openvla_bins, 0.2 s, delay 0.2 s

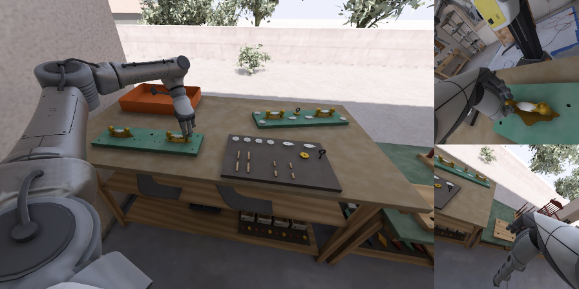R 613 125 206, 0 78 63, 49 -54 68, 104, tips 9 -10 133, 25 112 135, 7 113 135, -11 113 131. L -133 -49 725, 2 78 63, -49 -54 68, 12, tips 16 -36 134, 26 -63 136, 7 -64 134, -11 -47 60. Base. Head 29 39. Camera 482, 0 -78 -63

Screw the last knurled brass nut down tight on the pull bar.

128 128 128 128 128 128 255 128 128 128 128 128 128 128 128 128 128 128 128 128 128 128 128 142 140 0 128 128 127 128 128 128 128 128 128 128 128 128 128 128 128 128 128
